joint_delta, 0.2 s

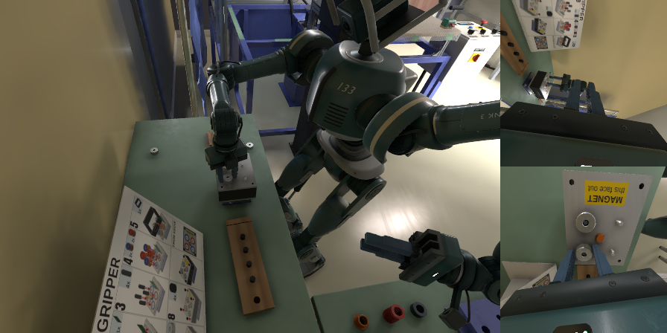R joints 81 11 -79 88 -99 98 165, 445 18 127, -1 1 -100, -100 -2 1, 34. L joints 6 138 -69 120 -121 -83 117, 314 407 301, 74 -67 0, -1 -1 100, 13. Torso joints 363. Base. Camera 620 505 728, -31 -61 -73, -91 41 4

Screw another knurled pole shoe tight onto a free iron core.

R519519511497519513395512 L500501501501500501500500
